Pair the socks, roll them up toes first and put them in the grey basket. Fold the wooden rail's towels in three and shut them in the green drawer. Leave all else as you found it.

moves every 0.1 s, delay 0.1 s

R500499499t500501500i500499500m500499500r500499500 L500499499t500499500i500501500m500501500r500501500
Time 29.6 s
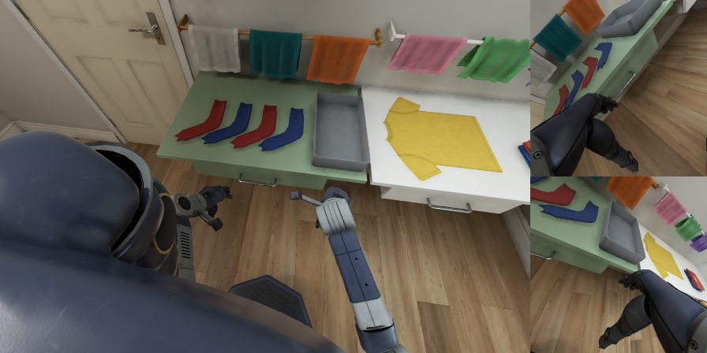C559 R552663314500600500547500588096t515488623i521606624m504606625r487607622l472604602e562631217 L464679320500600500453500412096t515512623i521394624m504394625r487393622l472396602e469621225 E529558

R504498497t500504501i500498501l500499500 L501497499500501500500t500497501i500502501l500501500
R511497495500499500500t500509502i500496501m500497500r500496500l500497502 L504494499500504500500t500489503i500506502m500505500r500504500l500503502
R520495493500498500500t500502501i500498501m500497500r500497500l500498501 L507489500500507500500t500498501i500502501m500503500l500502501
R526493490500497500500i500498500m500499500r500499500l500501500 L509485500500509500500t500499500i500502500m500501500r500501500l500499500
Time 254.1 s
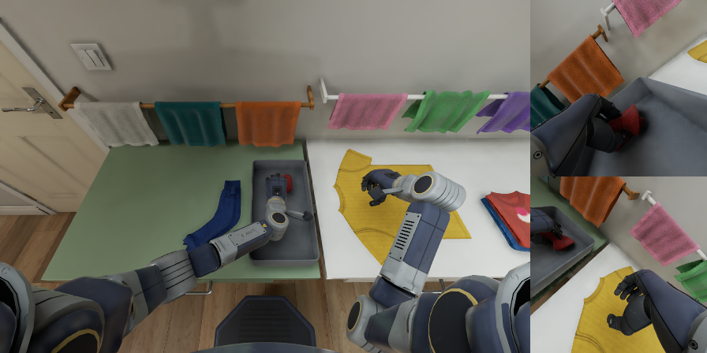C556 R584646329500600500490500600037t515521624i521573625m504573625r487573622l472576609e559632244 L518680358503584554495554416016t516468624i521436626m504436625r488438622l472435609e453627266 E500555

L500498501t498507500r500496500
Lt498509500i500494499m500495500r500495500l500495500
L499498500t499505500i500497500m500498500r500497500
L499498499500500499500t500504500i500496500m500496500r500495500l500494500
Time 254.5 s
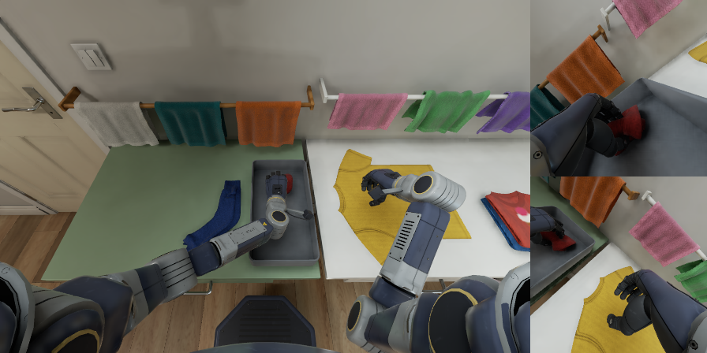C556 R584646329500600500490500600037t515521624i521573625m504573625r487573622l472576609e559632244 L518680359503584554495554416032t514478624i521431625m504431625r488431622l473429609e453626267 E500555

L499498499i500496500m500496500r500495500l500495500
L499498499t501503500i500495500m500494500r500494500l500495500
L500497499i500497500m500496500r500497500
L500497497499500500500t500505500i500495500m500495500r500495500l500495500
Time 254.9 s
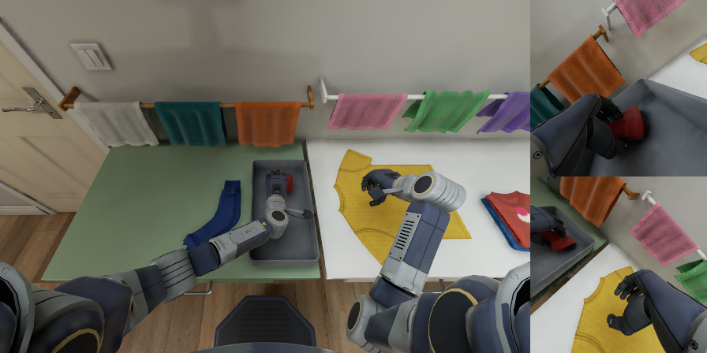C556 R584646329500600500490500600037t515521624i521573625m504573625r487573622l472576609e559632244 L518679359503584554496554416039t515480624i521426625m504426625r487426622l473424609e453627266 E500555

L499498495498500500500t500503500i500497500m500497500r500497500
L499498493498500500500t500506500i500494500m500495500r500494500l500494500
L499497491498500500500t500503500i500497500m500497500r500497500l500497500
L498498490t500506500i500494500m500494500r500494500l500495500
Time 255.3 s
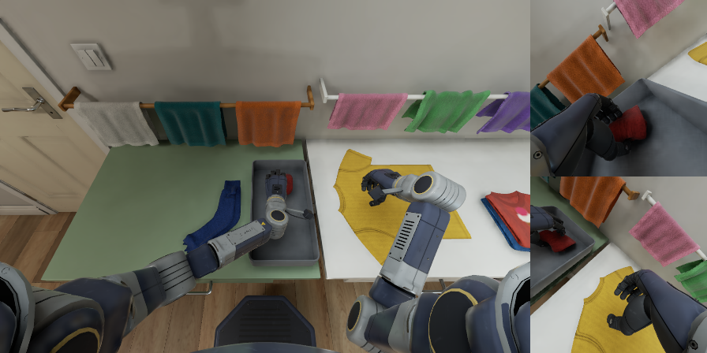C556 R584646329500600500490500600037t515521624i521573625m504573625r487573622l472576609e559632244 L518678357503585552496552415051t515486624i521420625m504420625r487420622l472417610e452628264 E500555

L499497490499500500500t500503500i500497500m500497500r500497500l500498500
L499496491498500500500t500505500i500495500m500495500r500495500l500495500
L499495493497500501500l500497500
L499492495496500501500
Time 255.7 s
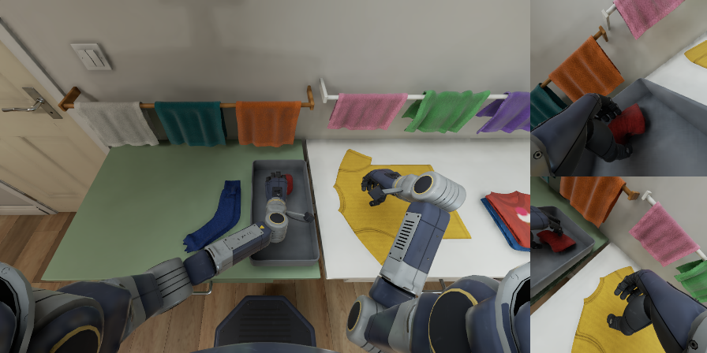C556 R584646329500600500490500600037t515521624i521573625m504573625r487573622l472576609e559632244 L518677353503587549496549413061t515491625i521415625m504415625r487415622l472412609e451629261 E500555

L499487496494500500500
L499482496493500500500
L499478496494500500500
L499476496495500500500
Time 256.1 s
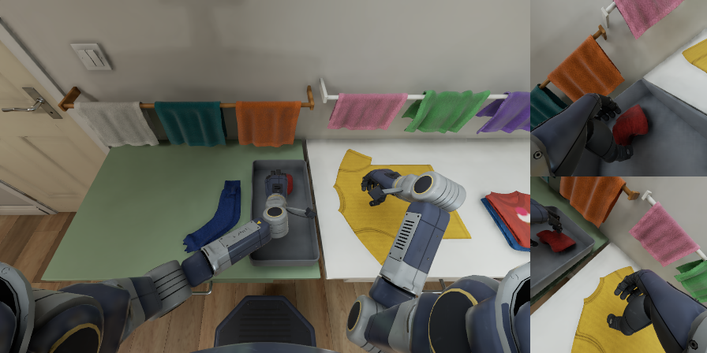C556 R584646329500600500490500600037t515521624i521573625m504573625r487573622l472576609e559632244 L518672351502591542495542410063t515492625i521414625m504414625r487413622l472412610e450629260 E500555

L499476497495500501500
L499480499496500501500
L500485499497500500500
L500492499
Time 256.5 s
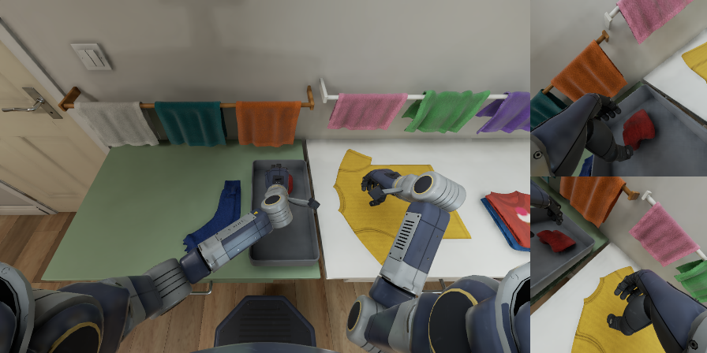C556 R584646329500600500490500600037t515521624i521573625m504573625r487573622l472576609e559632244 L517662350502594535495535406063t515492625i521414625m504414625r487413622l472412610e450628262 E500555

L499497499499500500500
L499499499
hold
hold
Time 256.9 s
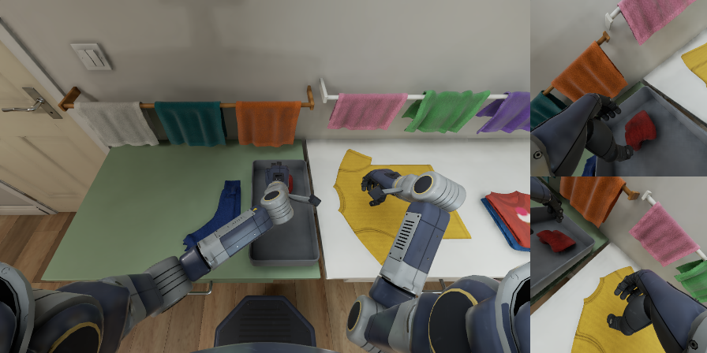C556 R584646329500600500490500600037t515521624i521573625m504573625r487573622l472576609e559632244 L517661350502594534495534406063t515492625i521414625m504414625r487413622l472412610e450628262 E500555

hold
L492498495499502500500
L484496490498503500500l500499499
L476493485497505500500
L470492481495507501500l500499500
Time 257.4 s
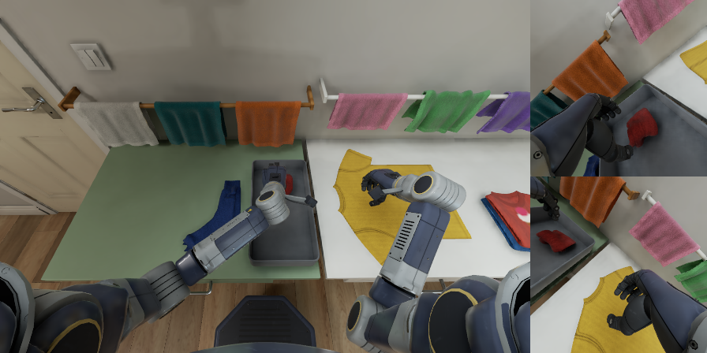C556 R584646329500600500490500600037t515521624i521573625m504573625r487573622l472576609e559632244 L513660347503595531492531405064t515492624i521414625m504414625r487413622l473413610e447630254 E500555

L466493478494508502500l500499500
L464494478494509502500t500499500i500501500r500501500l500498499
L463495478494509501500l499498499
L463496478494509501500l499497499
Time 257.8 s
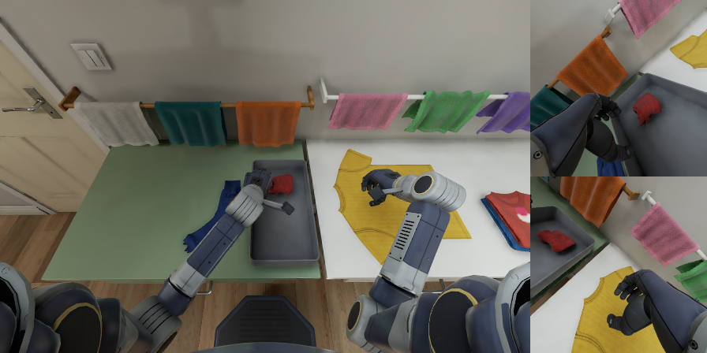C556 R585646329500600500490500600037t515521624i521573625m504573625r487573622l472576609e560632244 L498657338504597522479523405063t515492624i521414625m504414625r487414622l473413610e449632236 E500555

L463498478494509502500l499497499
L463499478494509503500
L462501478495511503500l500497499
L461503477495512504500l500497499
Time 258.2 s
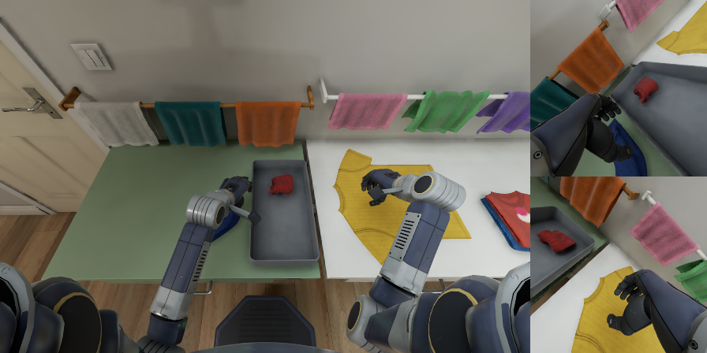C556 R585646330500600500490500600037t515521624i521573625m504573625r487573622l472576609e559632244 L484656329505599514468515406062t515492624i521415625m504414625r487414622l473414610e454631226 E500555

L461505476495512504500
L461506476495512504500l499497499
L460508477495512504500
L460510478494513504500
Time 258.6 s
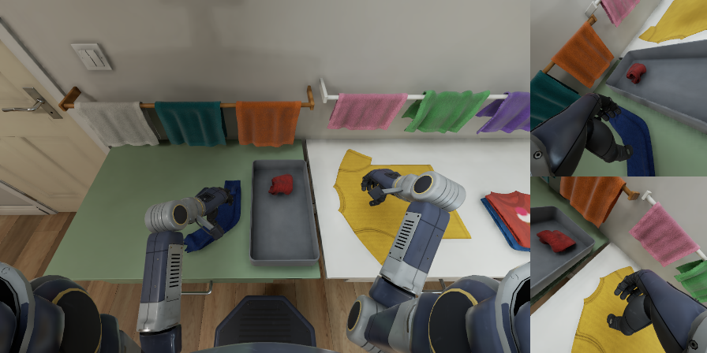C556 R585646330500600500490500600037t515521624i521573625m504573625r487573622l472576609e560632244 L465659317501600505449505414062t515492624i521415625m504414625r487414622l473413610e460630221 E500555

L462513479494513504500
L464514480495512504500
L467515481495512504500
L471516484495511503500
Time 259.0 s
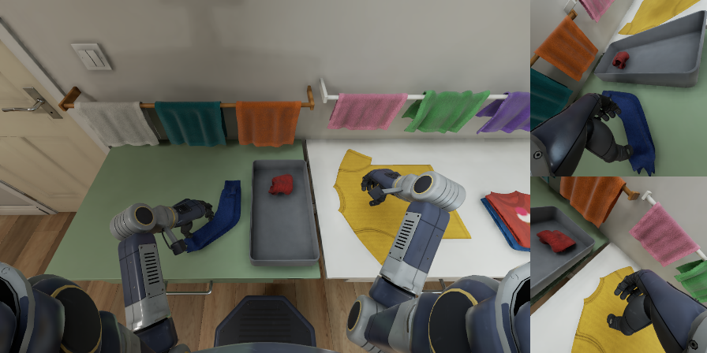C556 R585646330500600500490500600037t515521624i521573625m504573625r487573622l472576609e560632244 L450664309497600498436496423062t515492624i521415625m504414625r487414622l473413610e460631224 E500555

L476520487495507503500
L482524490496504503500
L487523493498501503500
L491519495499500502500
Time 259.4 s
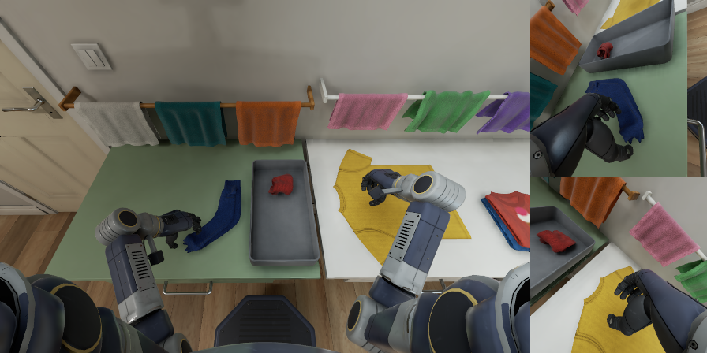C556 R585646330500600500490500600037t515521624i521573625m504573625r487573622l472576609e560632244 L439673303492599492427489432062t515492624i521415625m504414625r487414622l473413610e459631227 E500555

L495511497
hold
hold
L501499499
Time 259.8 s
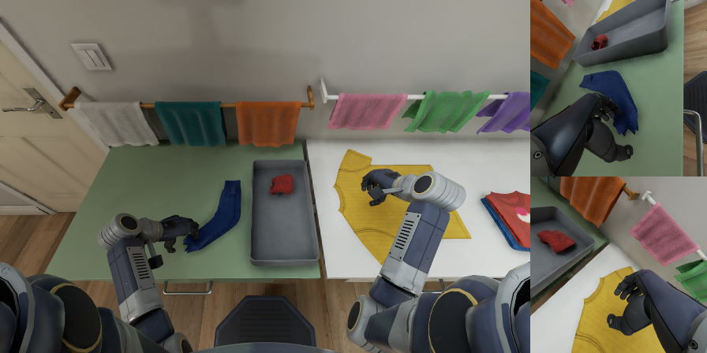C556 R585646330500600500490500600037t515521624i521573625m504573625r487573622l472576609e560632244 L437678301490599491428487432062t515492624i521415625m504414625r487414622l473413610e460631227 E500555

L501500499
L500501499
L500503499
L500505500500500501500
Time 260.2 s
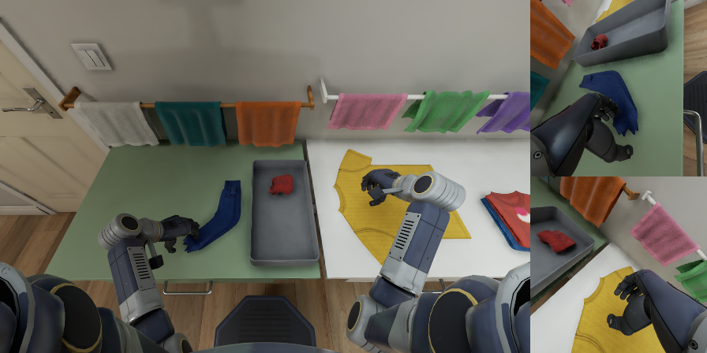C556 R585646330500600500490500600037t515521624i521573625m504573625r487573622l472576609e560632244 L437679301490599491428487432062t515492624i521415625m504414625r487414622l473413610e460631227 E500555

L501507500
L501507499
L500507499
L500506499
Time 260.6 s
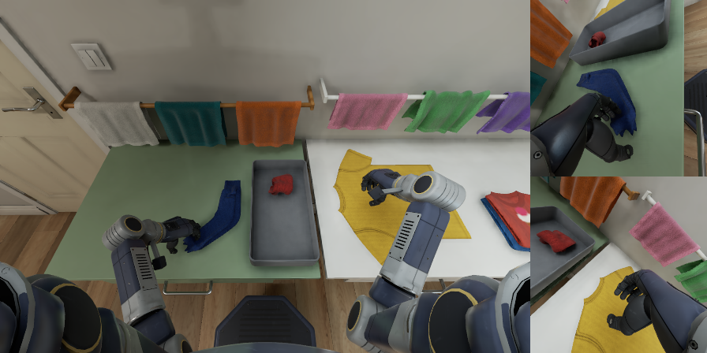C556 R585646330500600500490500600037t515521624i521573625m504573625r487573622l472576609e560632244 L437682302490599491428486432062t515492624i521415625m504414625r487414622l473413610e460631226 E500555

L500504500
hold
L500500499
hold
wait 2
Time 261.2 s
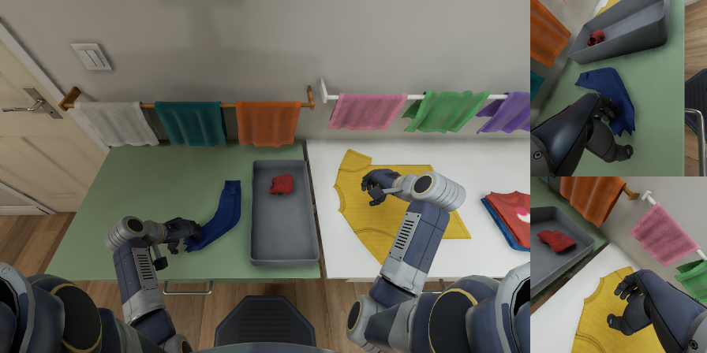C556 R585646330500600500490500600037t515521624i521573625m504573625r487573622l472576609e560632244 L437683302490599491428486432062t515492624i521415625m504414625r487414622l473413610e460631226 E500555

L500501499
L500502499
L500502499
L499502499
Li500499500
Lm500500501
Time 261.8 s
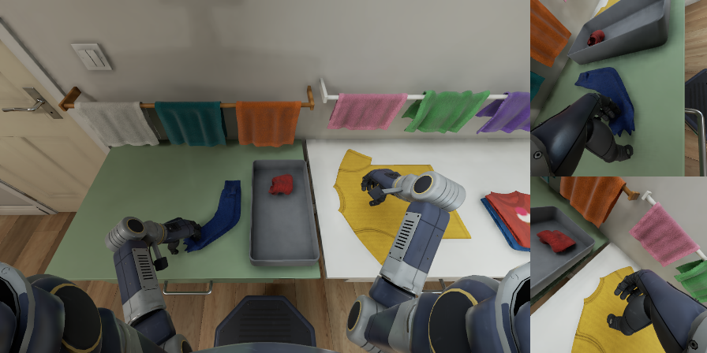C556 R585646330500600500490500600037t515521624i521573625m504573625r487573622l472576609e559632244 L437684302490599491428487432062t515492624i521415625m504414625r487414622l473412610e460631227 E500555

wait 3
L499502496499499501500
L499501493499497501500m500500499
L498501489499495500500i500499500
L497501487499494500500
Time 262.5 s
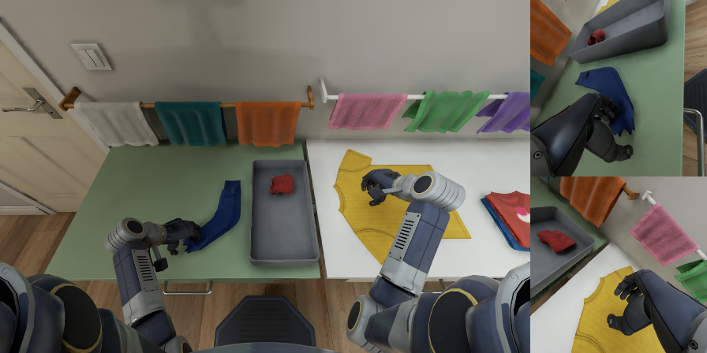C556 R585646330500600500490500600037t515521624i521573625m504573625r487573622l472576609e560632244 L437684301490599491429486431063t515492624i521414625m504414625r487414622l473412610e461631225 E500555

L497501485500493500500
L497501484500492501500m500500501
L497500483499492501500i500501500
L497500483499492500500
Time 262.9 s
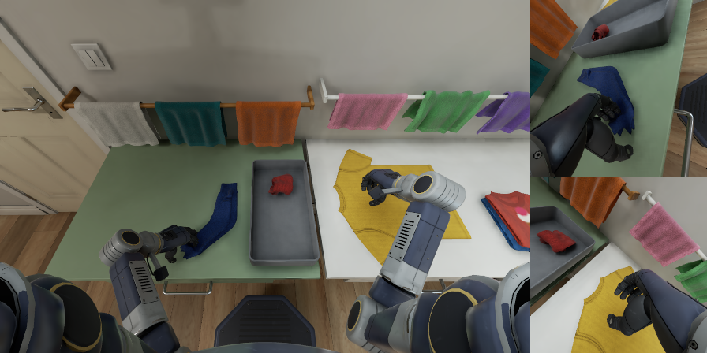C556 R585646330500600500490500600037t515521624i521573625m504573625r487573622l472576609e560632244 L436684294491599490438486423063t515492624i521413625m504414625r487414622l473412610e466629220 E500555

L498501483499492500500m501501500
L498501484499492501500i500501500
L499501484500492500500
L499500483500492500500
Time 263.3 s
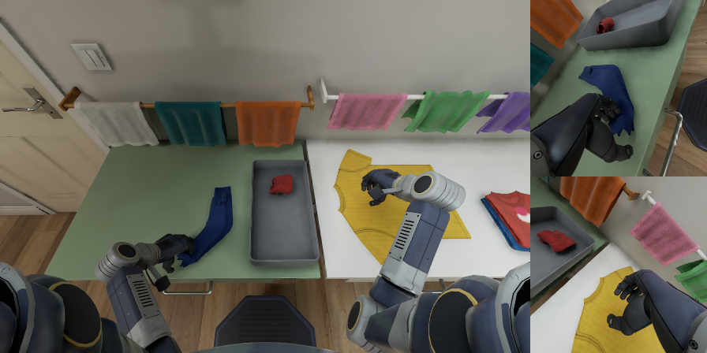C556 R585646330500600500490500600037t515521624i521573625m504573625r487573622l472576609e560632244 L435684288492599488447486416063t515492624i521414625m505414625r487414622l473412610e472626215 E500555

L499500483499492500500
L499501484499492500500i500501501
L500501484500492501500m499501501
L500500486500493501500
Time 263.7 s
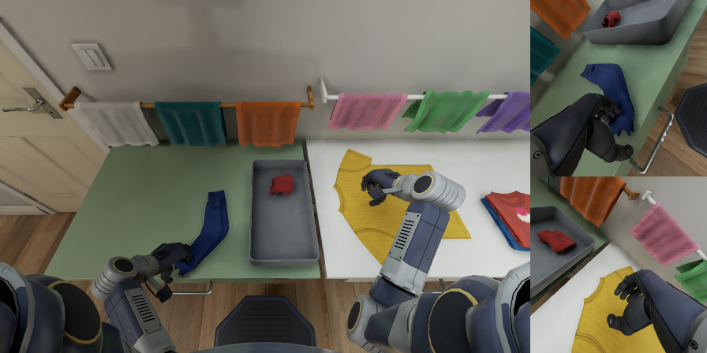C556 R585646330500600500490500600037t515521624i521573625m504573625r487573622l472576609e560632245 L435684282494599487457486411062t515492624i521414625m505414625r487414622l473412610e476624212 E500555

Li500501500m499501500e514497505
L499501497e515500515
Le514500517
Li500500499e512500517
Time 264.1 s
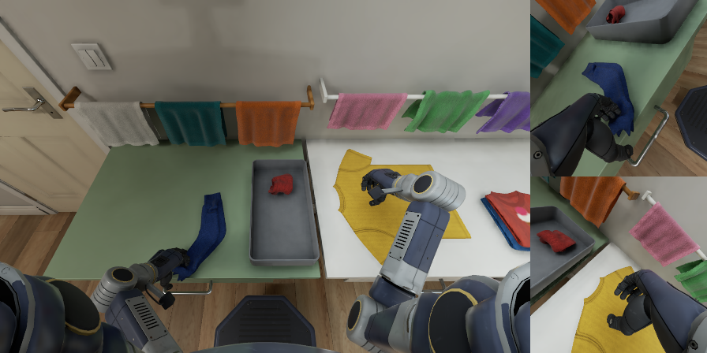C556 R584646330500600500490500600037t515521624i521573625m504573625r487573622l472576609e560632245 L435683278494599487463486408062t515492624i521415626m504415625r487414622l473412609e484621215 E500555

L500501494500497500500
L500501488500494500500e514493503
L500501484499492500500m500499500
L500500485500492500500m501499500
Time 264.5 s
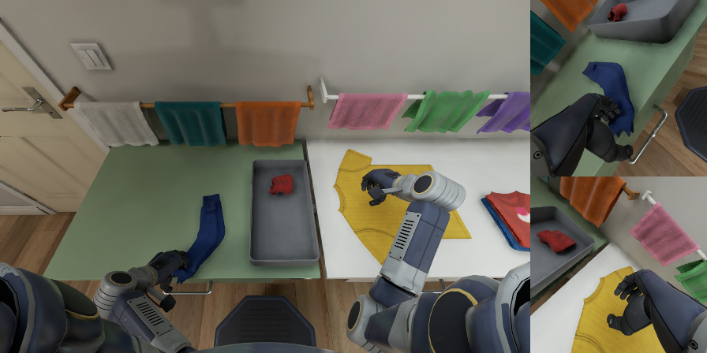C556 R585646330500600500490500600037t515521624i521573625m504573625r487573622l472576609e560632244 L436684275495599487468486406062t515492624i521415625m504415625r487414622l473412609e490619217 E500555

L500500487500493500500i500499500
L500501489499495500500
L500501493500497500500
L500501496i501500501
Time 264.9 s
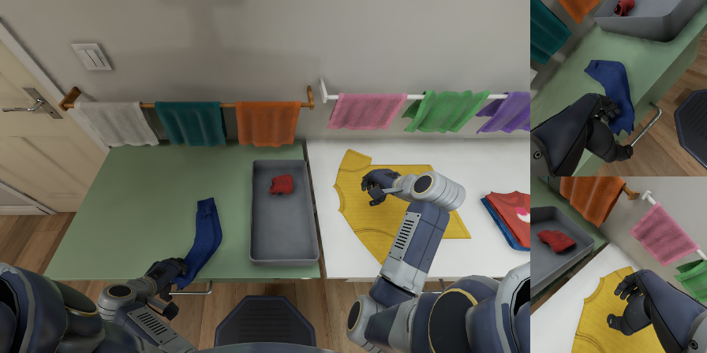C556 R584646330500600500490500600037t515521624i521573625m504573625r487573622l472576609e559632245 L436684271496599486476485404063t515492624i521414625m504414625r487414622l473411609e493616217 E500555

Lm500501500
L499500498499500500500
hold
hold
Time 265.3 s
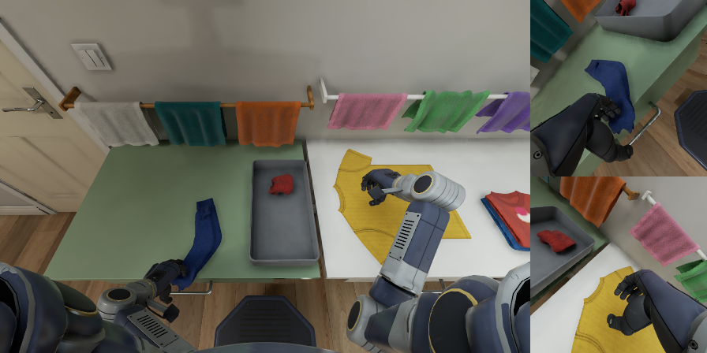C556 R585646330500600500490500600037t515521624i521573625m504573625r487573622l472576609e559632245 L436684270496599486478486404063t515492624i522414626m504414625r487414622l472411609e494616217 E500555

Li499500500m499501500
hold
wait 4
L499502498503500499500t500501500i500500499r500499500
L499503497507500498500t500502500i500499499m500499500l500499500
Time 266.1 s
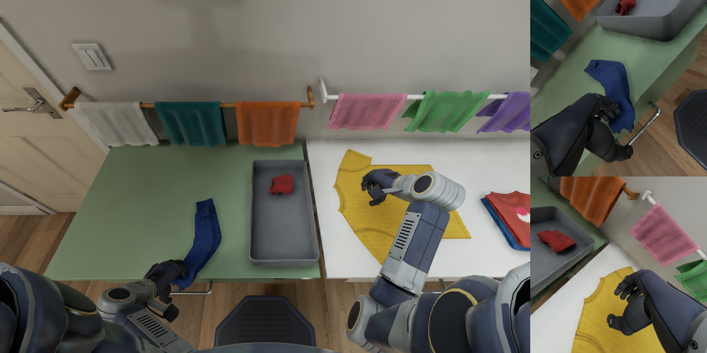C556 R584646330500600500490500600037t515521624i521573625m504573625r487573622l472576609e559632245 L436684270497599488477487403062t515492624i521414626m504414625r487414622l472411609e494616217 E500555

L499504496510500497500
L499505495512500497500t500502500i500497500m501498500r500498500l500498499
L499506495514500497500m501497500
L499507495515500496500t500502500i500497500r500498500
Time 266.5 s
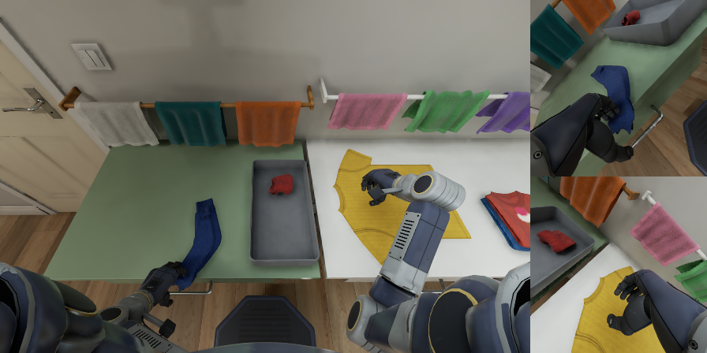C556 R585646330500600500490500600037t515521624i521573625m504573625r487573622l472576609e560632245 L436686269501600506477506403066t515494624i521412625m504413625r487412622l472410609e494616217 E500555

L499507496516500496500m500497501e495506509
L499507497516500496500
L499507497516500496500i500499501
L499508498516500496500i500500501
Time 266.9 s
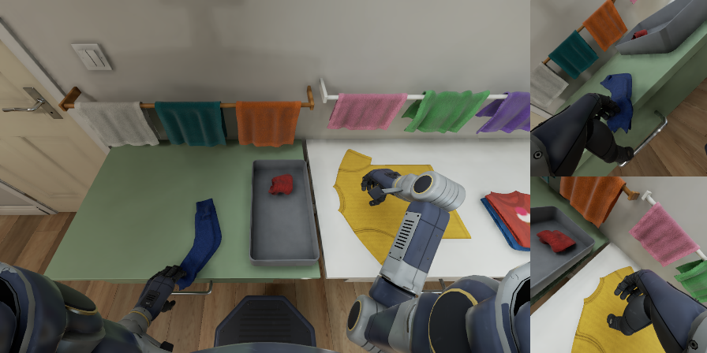C556 R585646330500600500490500600037t515521624i521573625m504573625r487573622l472576609e559632245 L436688269507595531478531408070t515495625i521410625m504410626r487411622l472409608e491619221 E500555

L499508499516500496500i500501500m500501500
L500507499516500496500i500502500
L500507500515500496500
L499506500515500496500t500497500i500504500m500504500r500503500l500502501
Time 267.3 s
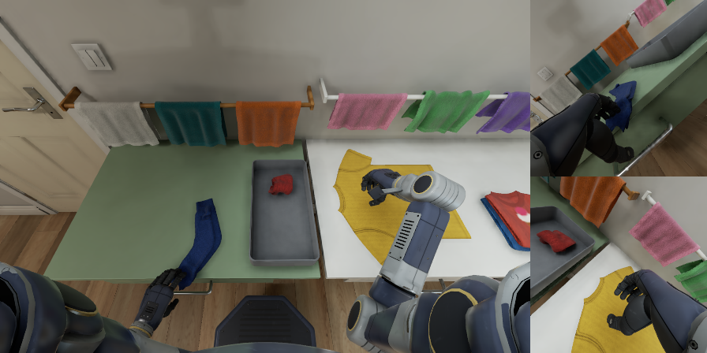C556 R585646330500600500490500600037t515521624i521573625m504573625r487573622l472576609e560632245 L436691269512585551481552417070t515495625i521411625m504410626r487411622l472409608e486622223 E500555

L499505501516500496500i500502500m500501499r500505500l500504501
L500505501516500496500t501490500i500505500m500502499l500505501
L500505502515500496500t500499500i500501500m500501500r500504500l500504500
L499504503515500496500t500494500i500504500m500503500r500504500l500504500
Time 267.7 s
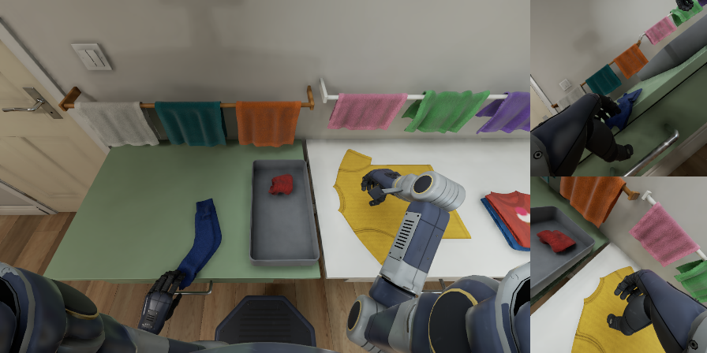C556 R585646330500600500490500600037t515521624i521573625m504573625r487573622l472576609e560632245 L436693271516567572485574434060t515489625i521414625m504412625r487416622l472415610e474628228 E500555

L499503503514500496500t500498500m500503500l500502500
L500503504513501496500t500496500i500505500m500505500r500503500l500502500
L501502503510501497500i500504500m500505500e477505510
L501501502506500498500m500505500e489502497
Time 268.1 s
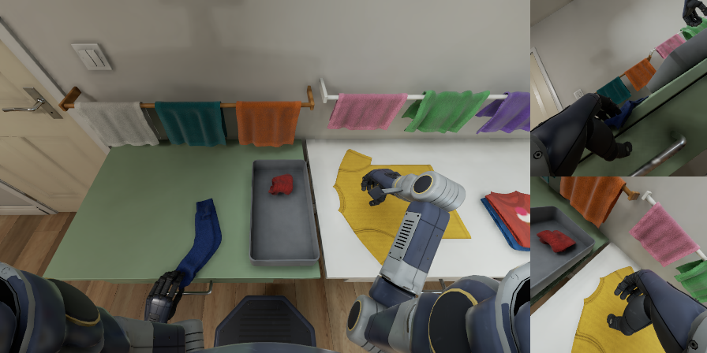C556 R585646330500600500490500600037t515521624i521573625m504573625r487573622l472576609e560632245 L436693273519551584489586451053t515486625i521419625m504418625r487420622l472418609e462632234 E500555

L501501500503500499500t500496500i500502500m500501500r500503500l500504500e493500493
L500500500502500500500t500499500i500501500l500503500e493500495
L499500500501500500500t500501500m500501500r500499500l500499500e496500498
Lr500498500e499501499
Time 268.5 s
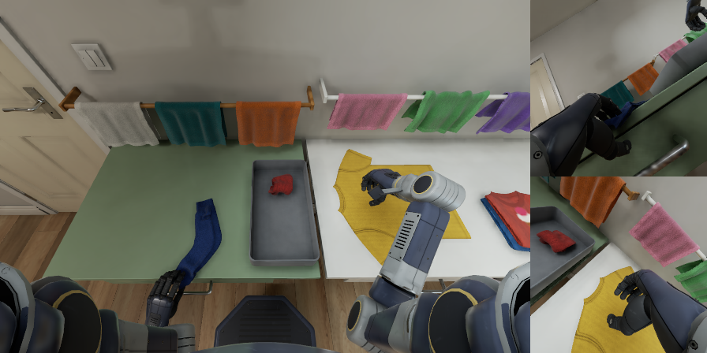C556 R585646330500600500490500600037t515521624i521573625m504573625r487573622l472576609e560632245 L436693274520547586490588454049t515484625i521420625m504419625r487422622l472421609e460632233 E500555

L499500499500500500500l500498500
L500500499
hold
Lt500499500i500501500m500502500r500501500l500501500
Lt500495500i500502500m500501500r500505500l500506500
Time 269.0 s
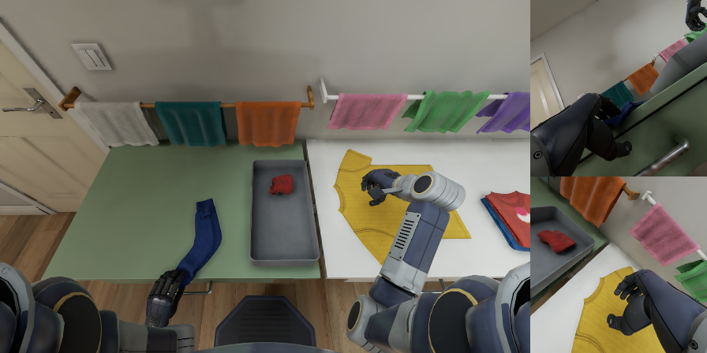C556 R585646330500600500490500600037t515521624i521573625m504573625r487573622l472576609e560632245 L436693274520547586490588454050t515486625i521420625m504420625r487420622l472418610e460632232 E500555

Lt500498500m500501500r500502500l500500499
L499499499t500495500i500503500m500502500r500505500l500505500e501500495
Lt500499500i500502500r500502500l500501500e502500493
L499498498t500498500m500501500r500503500l500504500
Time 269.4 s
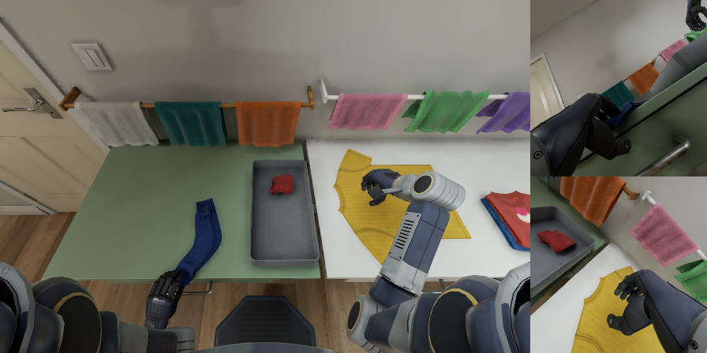C556 R585646330500600500490500600037t515521624i521573625m504573625r487573622l472576609e560632245 L436693274520547586490588454044t515481625i521422625m504422625r487425622l472423609e460632231 E500555

Lt501489498i500507499m500503499r500503500l500503500
L499498499t500497500i500505500m500505500e502499494
L499497499t500497500i500505500r500504500l500504500e503499492
L500497499i500504500m500504500e503499494
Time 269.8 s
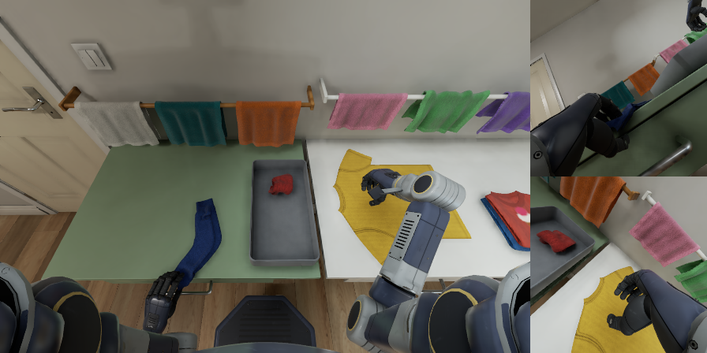C556 R585646330500600500490500600037t515521624i521573625m504573625r487573622l472576609e560632245 L436692274520547586489588454035t516476624i521426625m504425625r487428622l472426609e461631230 E500555

L500497499t499497500i500505500m500505500r500504500l500504500e503499495
L500497499i500505500m500505500e504499493
L499496498t500496500i500505500m500505500r500504500l500504500e505499492
L499496498499500501500t500496500i500505500m500505500e506498493
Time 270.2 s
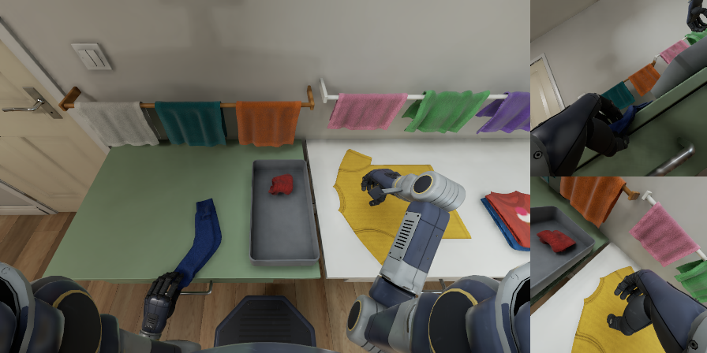C556 R585646330500600500490500600037t515521624i521573625m504573625r487573622l472576609e560632245 L436690274520547586490588454027t515474624i521432626m504431625r487433622l472431609e463631226 E500555

L500495499t501494498i500504499m500502499r500505500l501504500
L500494499499500500500t502480494i500511497m500505498r500505500l501505500
L500494499498500500500t503469487i499517494m500508497
L500495499t503471487i499516494m500509497
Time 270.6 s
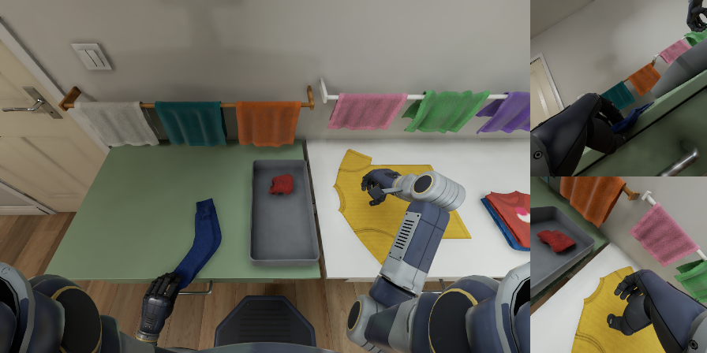C556 R585646330500600500490500600037t515521624i521573625m504573625r487573622l472576609e560632245 L436688273520550584489587451002t516457620i521441623m504438623r487438622l473436609e467630223 E500555

L500497499499500500500t503480490i499513495m500507498r500502500l500502500
L500498499498500501500i500515495r500503500l500502500
L500498498497500501500t503481490i500516494m500504499l500503500
L500498498497500500500t503480490i500518494m500505499r500503500l500503500
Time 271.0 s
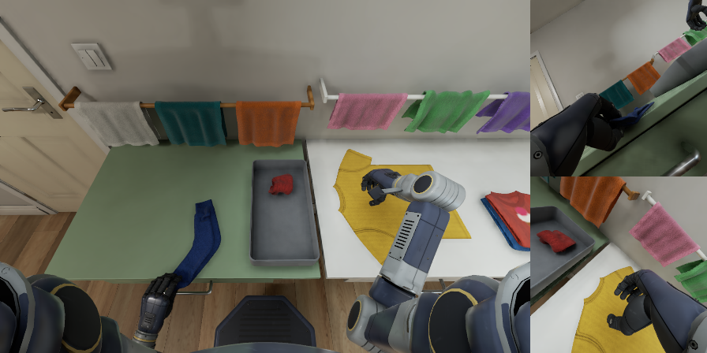C556 R585646330500600500490500600037t515521624i521573625m504573625r487573622l472576609e560632245 L436687273519552583488585449000t516454619i521440624m504442622r487441622l473438609e468629222 E500555

L500498499498500500500m500505499
L499499498499500501500t503479489i499519493m500506498r500502500l500502500
L499499498499500501500t503478489i498519493m500506498r500503500l500503500
L500499499499500500500i498520492
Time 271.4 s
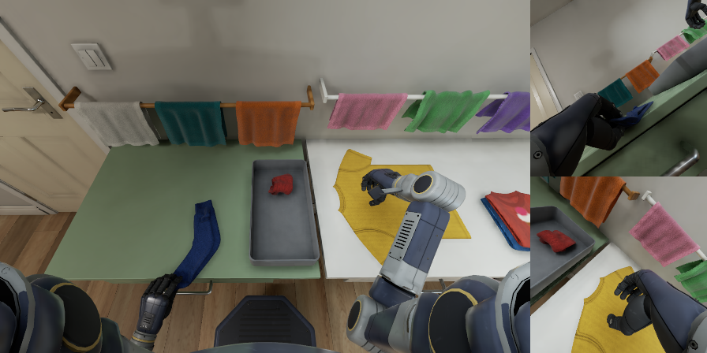C556 R585646330500600500490500600037t515521624i521573625m504573625r487573622l472576609e560632245 L435687273519555581487584447000t517454620i522440625m504443623r487443622l473442609e470628220 E500555

Lm501506498
Lt503477488i498521492m501507498r500502500l500502500
hold
Lt503476487i499522491m500507497
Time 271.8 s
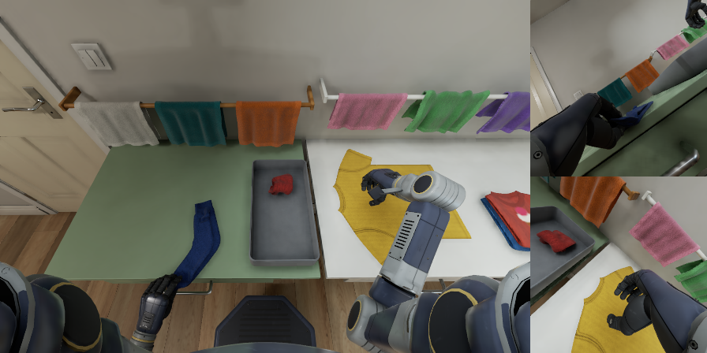C556 R585646330500600500490500600037t515521624i521573625m504573625r487573622l472576609e560632245 L436687273519555581488583446000t515454621i518440626m504444624r487447622l472445609e471628220 E500555

Lm500507497r500501500l500501500
Li500523491
Lm501507497r500501500l500501500
Lt502476486
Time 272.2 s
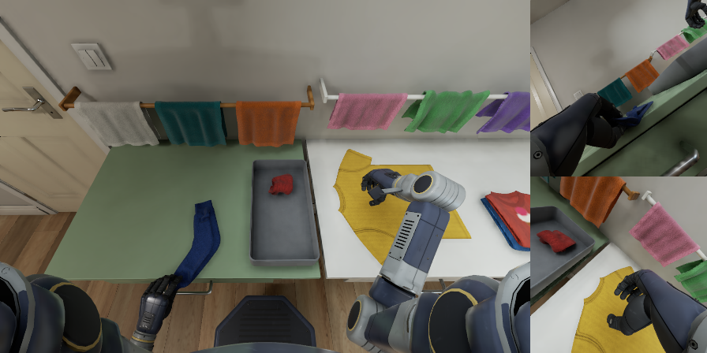C556 R585646330500600500490500600037t515521624i521573625m504573625r487573622l472576609e560632245 L436687273519555581488583446000t516453621i518439626m504446624r487447622l472446609e471628220 E500555

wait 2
Lr500501500
Le499499496
Le497498489
Le496496484
